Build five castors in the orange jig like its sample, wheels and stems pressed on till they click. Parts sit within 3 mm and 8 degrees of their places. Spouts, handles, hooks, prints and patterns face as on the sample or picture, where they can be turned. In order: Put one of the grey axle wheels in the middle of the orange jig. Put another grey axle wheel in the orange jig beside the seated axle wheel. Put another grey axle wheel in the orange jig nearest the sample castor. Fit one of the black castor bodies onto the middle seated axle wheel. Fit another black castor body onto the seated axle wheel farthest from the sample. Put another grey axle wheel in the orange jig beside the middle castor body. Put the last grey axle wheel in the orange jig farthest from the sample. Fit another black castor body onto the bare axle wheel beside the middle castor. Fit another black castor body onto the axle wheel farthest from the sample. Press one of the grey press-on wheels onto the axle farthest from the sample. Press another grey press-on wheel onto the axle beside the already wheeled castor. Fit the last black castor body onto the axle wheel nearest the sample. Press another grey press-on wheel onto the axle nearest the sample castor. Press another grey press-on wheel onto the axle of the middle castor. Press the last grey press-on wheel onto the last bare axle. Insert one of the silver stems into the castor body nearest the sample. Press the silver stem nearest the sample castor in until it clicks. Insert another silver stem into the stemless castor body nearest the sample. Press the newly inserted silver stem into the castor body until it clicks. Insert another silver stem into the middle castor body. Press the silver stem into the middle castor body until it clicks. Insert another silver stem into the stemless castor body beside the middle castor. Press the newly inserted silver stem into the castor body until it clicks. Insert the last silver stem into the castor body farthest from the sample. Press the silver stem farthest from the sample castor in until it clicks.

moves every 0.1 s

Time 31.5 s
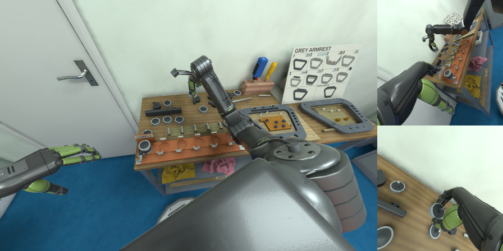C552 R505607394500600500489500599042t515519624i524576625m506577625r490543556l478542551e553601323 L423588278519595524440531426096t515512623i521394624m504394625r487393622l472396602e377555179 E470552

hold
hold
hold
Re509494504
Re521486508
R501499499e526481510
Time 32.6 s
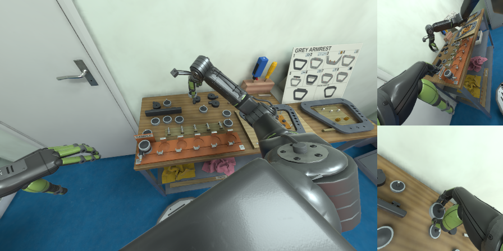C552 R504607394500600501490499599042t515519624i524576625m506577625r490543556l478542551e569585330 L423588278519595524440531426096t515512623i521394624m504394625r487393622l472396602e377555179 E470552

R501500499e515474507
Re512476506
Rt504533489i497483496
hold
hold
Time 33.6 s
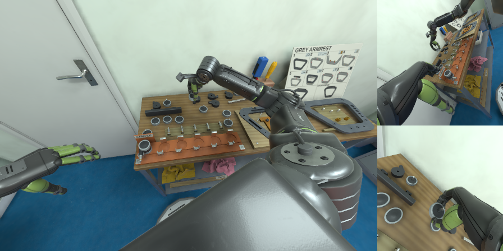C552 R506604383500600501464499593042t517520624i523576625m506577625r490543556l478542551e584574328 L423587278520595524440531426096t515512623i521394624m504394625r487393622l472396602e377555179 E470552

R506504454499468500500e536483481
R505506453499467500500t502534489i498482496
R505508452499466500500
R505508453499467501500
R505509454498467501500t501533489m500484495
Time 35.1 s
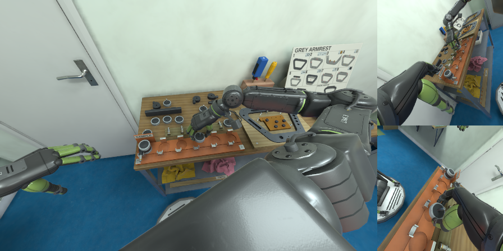C552 R512616329500600500401500485042t516520624i524576625m507577625r490543556l478542551e606560313 L423587279519595524440531426096t515512623i521394624m504394625r487393622l472396602e377555179 E470552

hold
hold
R500507500
R500515501
R499519501
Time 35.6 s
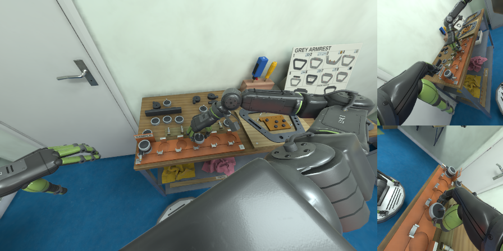C552 R512619330500600500401500485042t516520624i524576625m507577625r490543556l478542551e606562313 L423587279519595524440531426096t515512623i521394624m504394625r487393622l472396602e377555179 E470552

R499519500
R500515500
R500510499
R500506499
R500504499
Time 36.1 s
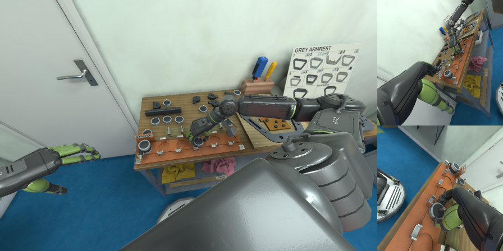C552 R511627330500600500401500485042t516519624i524576625m507577625r490543556l478542551e605565314 L423587279519595524440531426096t515512623i521394624m504394625r487393622l472396602e377555179 E470552

R501502500
hold
hold
Rt502534490i498483497
R500499499t502526493i499487498m500488497
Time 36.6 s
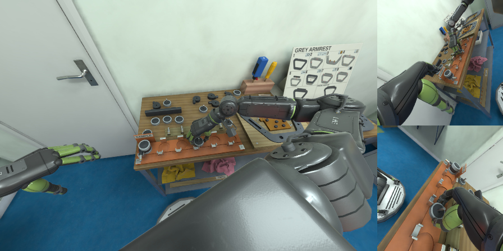C552 R511628330500600500401500485042t516519624i524576625m507577625r490543556l478542551e605565313 L423587279519595524440531426096t515512623i521394624m504394625r487393622l472396602e377555179 E470552

R500499499t500509498i499496499m500496499
Rt500499500i500501500m500501500
Rt500497500i500503500m500503500
Rt500496500i500505500m500504500
Rt500497500
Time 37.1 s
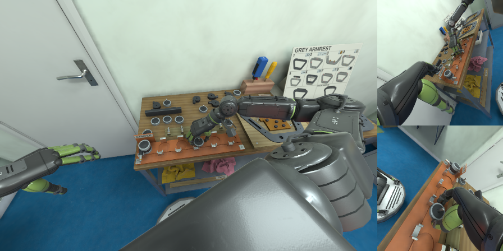C552 R511628330500600500401500485050t515515624i524580625m507581625r490543556l478542551e605565314 L423587279519595524440531426096t515512623i521394624m504394625r487393622l472396602e377555179 E470552

R500497500i500501500m500501500
R500489500t500497500i500498500m500499500r500498504l500498504
R499480502500501500500t500499500i500498500r500499504l500499503
R492474512500504500500r500498507l501498506
R484473524500507500500t500497500i500503500m500503500l501500503
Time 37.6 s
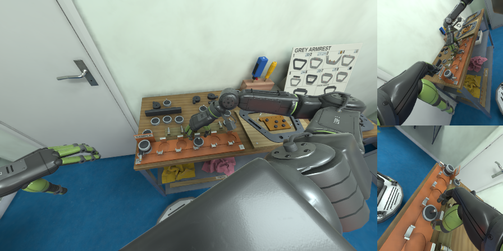C552 R509619334500600500401500489052t515513624i524580625m507580625r490541562l478540556e604564315 L423587279519595524440531426096t515512623i521394624m504394625r487393622l472396602e377555180 E470552

R478478534500509500500m500503500r500500504l500500503
R475484540500509500500t500498500r500500502l500500502
R474489541500509500500r500500502e469517522
R473492542501509500500r500500502e467515521
R473495542501509500500l501500501e465512520
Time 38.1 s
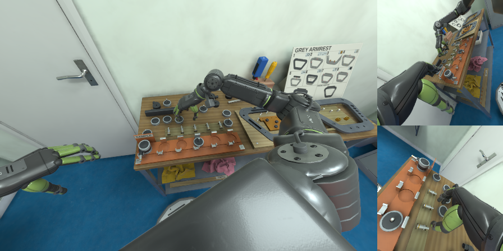C552 R495612355500600499400500506057t515511624i524583625m507583625r490541565l478540558e590573325 L423587279519595524440531426096t515512623i521394624m504394625r487393622l472396602e377555179 E470552

R473497542501509500500r500500501
R473499542501509500500
R473501542501509500500l500499501
R473503542501509500500
R474505542501509500500
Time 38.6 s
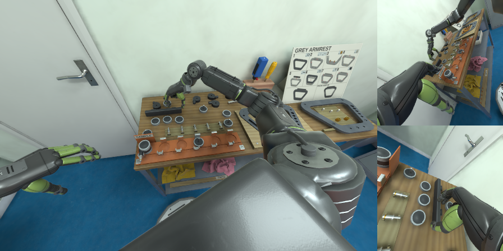C552 R480613378500600499402501522058t515511624i524583625m507583625r490540566l479539560e569578334 L423588278519595524440531426096t515512623i521394624m504394625r487393622l472396602e377555179 E470552

R474507542501509500500
R475509541502509500500
R476511539502509500500
R478512536502508501500
R483512528501506501500
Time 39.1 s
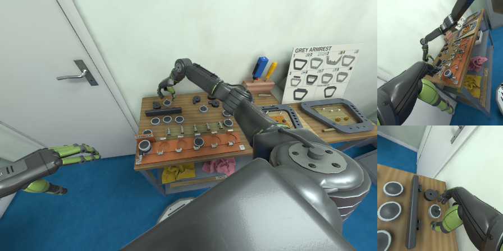C552 R467619398500600499407501537058t515511624i524583625m507583625r490540566l478539560e545577338 L423588278519595524440531426096t515512623i521394624m504394625r487393622l472396602e377555179 E470552

R489510519501505500500
R496506510
hold
hold
hold
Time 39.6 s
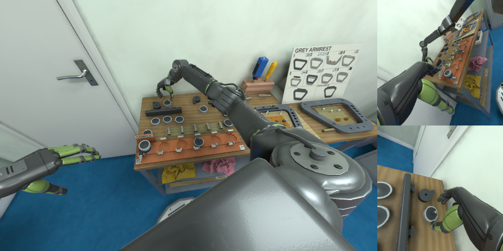C552 R465621402500600500408501540058t515511624i524583625m507583625r490540566l479539560e538575338 L423588278519595524440531426096t515512623i521394624m504394625r487393622l472396602e377555179 E470552

hold
hold
R501514498
R501527498
R501525498
R500513499
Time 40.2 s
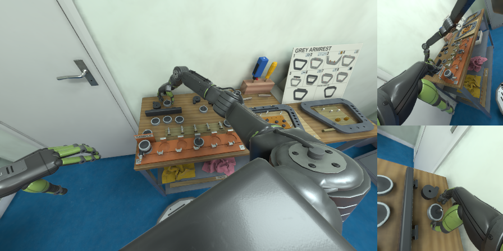C552 R465629402501600500408501540058t515511624i524583625m507583625r490540566l479539560e536579337 L423588278519595524440531426096t515512623i521394624m504394625r487393622l472396602e377555179 E470552

R501505499
hold
hold
Rt500507500i500494500m500494500
Rt500505500i500498500m500498500
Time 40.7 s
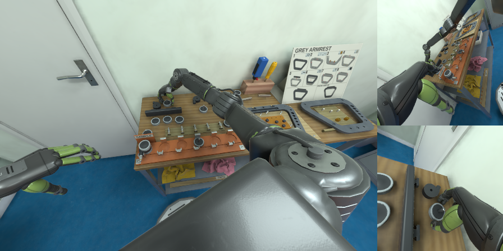C552 R465631402500600500408501540052t515514624i524580625m507580625r490540566l479539560e536579336 L423588278519595524440531426096t515512623i521394624m504394625r487393622l472396602e377555179 E470552

Rt501518498i499491500m500492499r500500498l500501498
Rt500504500i500495500m500495500r500499500l501500500
Rt499498500i500500501m500499500
Rt501515498i499492499m500493499r500500499l501500500
Rt503534491i498485497m499486496r500500497l500500497
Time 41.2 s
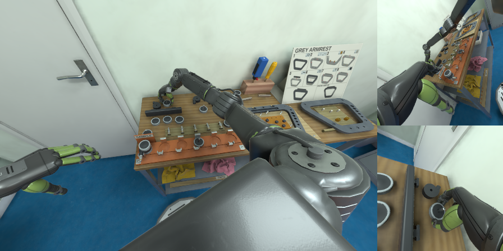C552 R465631402500600500408501540044t515518624i524577626m507577625r490540565l479539559e536579336 L423588278519595524440531426096t515512623i521394624m504394625r487393622l472396602e377555179 E470552

Rt505544483i498478494m499480493
R501497499i498478494m499480493r500500497l501500497
R501487499t504543482i498475493m500477492r500500497l501501497
R502476498t504542483e508490505
R506469486500498501500t504541484i498475494m500478493r500500497l500500498
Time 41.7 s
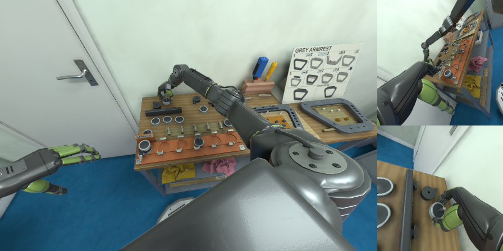C552 R465625401500600500408500540042t515520624i524577625m507577625r490540561l479540554e538577337 L423588278520595524440531426096t515512623i521394624m504394625r487393622l472396602e377555179 E470552

R511467470500496500500t504538487i497478495m499480494r500501497l500500498
R515471459500495500500t503533489i497481496m499482495l500500498
R517477453499494500500t503529491i498484497m499485496r500501498l500501498
R518482450499494500500t502526493i498485498m500486497
R518484449499494500500t502525494m500487497r500501499l500501499
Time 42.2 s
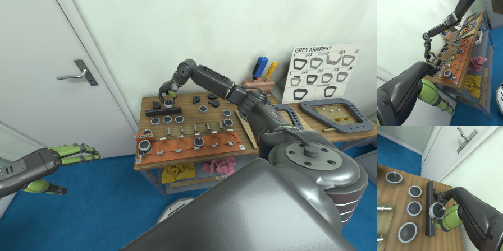C552 R473612378500600501405500530043t515520624i524577626m506577625r490541557l479540552e560578336 L423587278519595524440531426096t515512623i521394624m504394625r487393622l472396602e377555179 E470552

R518487448499494500500i498485497l500501499
R518490448499494500500r499501499e533496491
R519493447499494500500
R519496447499494500500t503530491i499485497m500486496r499501499
R519500448499494500500t504534489i499483496m500485495r500502499
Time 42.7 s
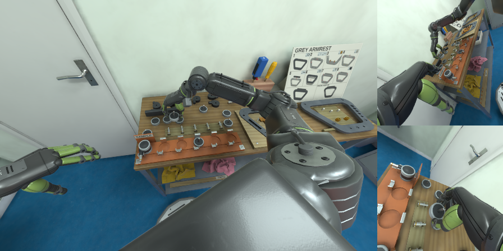C552 R483608351500600501402500520043t515519624i524576626m506576625r490542556l478541551e578577331 L423587278520595524440531426096t515512623i521394624m504394625r487393622l472396602e377555179 E470552

R518505448499494500500t504536488i498482496m500483495
R517511450499494500500t504538487i498481495m500482494
R515516456499494500500t504537487
R512517466499495500500t504536488m500483494
R508515477499497500500t504533489i497483496m499484495
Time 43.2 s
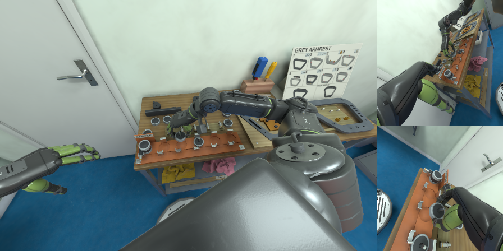C552 R490616329500600500401500510042t515519624i525576625m507576625r490543556l478541551e589576324 L423587279519595524440531426096t515512623i521394624m504394625r487393622l472396602e377555179 E470552

R504509489t503531491i497484497m499485496
Rt503530491i498485497m499486496
Rt503529492m500487496
Rt503528492
Ri498485497
R501504499
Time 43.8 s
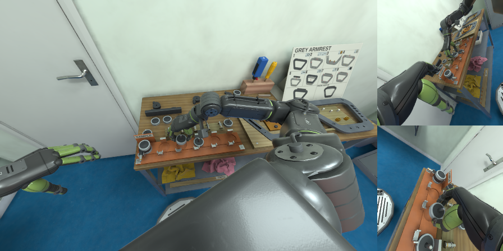C552 R491618327500600500400500510043t516519624i524576626m506576625r490543556l478541551e591577323 L423587279519595524440531426096t515512623i521394624m504394625r487393622l472396602e377555179 E470552

R501510498t502529492
R501516498t502530491i498484497m500486496
R500518500t502531491
R500515500
R500510499
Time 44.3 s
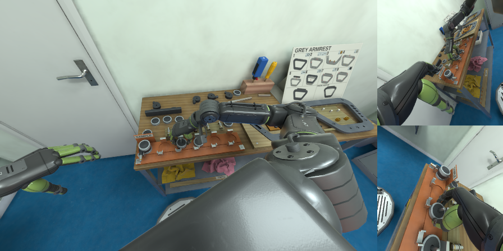C552 R491626327500600499400500510042t515519624i524576626m506577625r490543556l478541551e591579321 L423587279519595524440531426096t515512623i521394624m504394625r487393622l472396602e377555179 E470552

R501506499
R501504500
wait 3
Rt501516497i499492499m500492498
Rt500501500i500499500m500499500
Rt500498500i500502500m500502500
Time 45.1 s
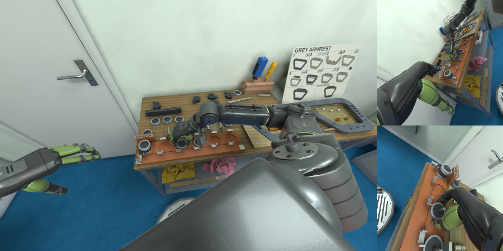C552 R491628327500600500400500510044t515518625i524577626m506577625r490543556l478541551e591580321 L423587279519595524440531426096t515512623i521394624m504394625r487393622l472396602e377555179 E470552

Rt500496500i500504500m500504500
Rt500494500i500505500m500505500r500499502l500499501
Rt500496500m500504500r500496504l501498505
Rt500499500i500500499m500499500r500499505l501498505
Ri500498500r500499503l501498504
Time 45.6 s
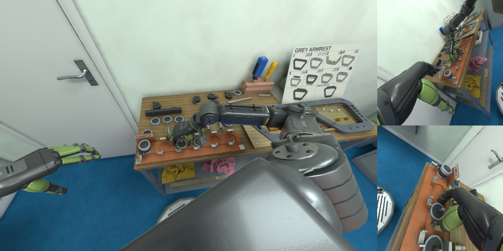C552 R491628327500600500400500510055t515512625i524582626m506582625r490540560l479539555e591580321 L423587279519595524440531426096t515512623i521394624m504394625r487393622l472396602e377555179 E470552

R500493500r500501504l500500504
R500483500
R496470501r500501503l500501503
R489461504r500500502
R477459508t500497500i500503500m500503500
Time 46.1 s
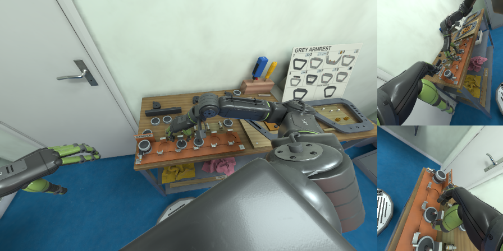C552 R489616328500600500400500510052t515513625i524580626m506580625r490542564l478539559e588578324 L423587279519595524440531426096t515512623i521394624m504394625r487393622l472396602e377555179 E470552

R466466513r500499501e458501524
R456477517t500498500r500499501e450503524
R451489519
R451500518501500500500
R452509518
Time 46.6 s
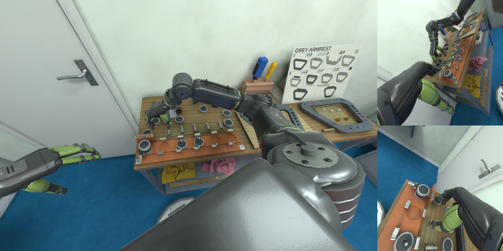C552 R466607336501600499400501509057t515511625i524583626m506583625r490540566l478540559e563580335 L423588279519595524440531426096t515512623i521394624m504394625r487393622l472396602e377555179 E470552

R456518516
R461526514
R469528511
R480526508
R490518504
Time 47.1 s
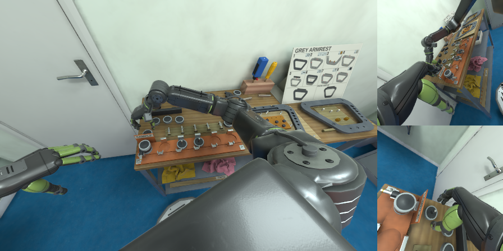C552 R447619343501600499400501509057t515511625i524583626m506583625r490540566l478540559e545586334 L423588278520595524440531426096t515512623i521394624m504394625r487393622l472396602e377555179 E470552

R498508502
hold
hold
hold
hold
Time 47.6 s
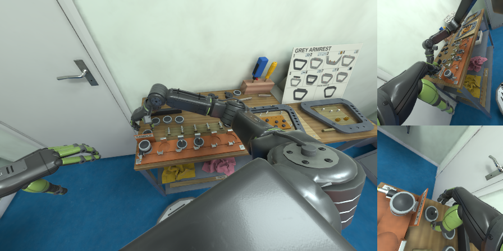C552 R445621343500600500400500510057t515511625i524583626m506583625r490540566l478540559e544587334 L423588278519595524440531426096t515512623i521394624m504394625r487393622l472396602e377555179 E470552

R501514499
R501528499
R501525499
R501513500500500501500
R501506499
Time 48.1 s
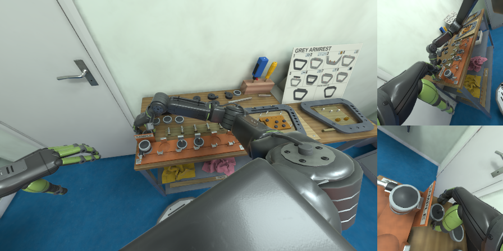C552 R445631343500600500400500510057t515511625i524583626m506583625r490540566l478540559e544591331 L423588278520595524440531426096t515512623i521394624m504394625r487393622l472396602e377555179 E470552

hold
hold
Rt500506500i500494500m500494500
Rt500505500i500498500m500498500
Rt501519497i499492499m500491498r500500498l501500498
Rt500504500i500495500m500495500r500500501l500499500
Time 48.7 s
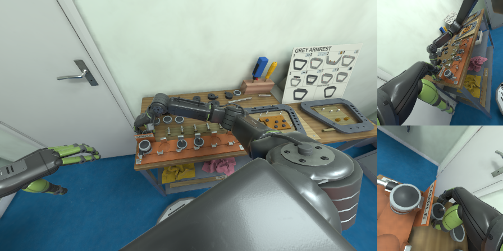C552 R445631343500600500400500510046t515518624i524579626m506579625r490540565l479540559e545591331 L423588278520595524440531426096t515512623i521394624m504394625r487393622l472396602e377555179 E470552

Rt500499500i500499500m500499500r500500501
Rt501516497i499491499m500491498r500500499l500500499
Rt503535489i498484496m500485495r500500497l501500497
Rt504544483i498478495m500480493
R501497500m500480493r500500497l501501497
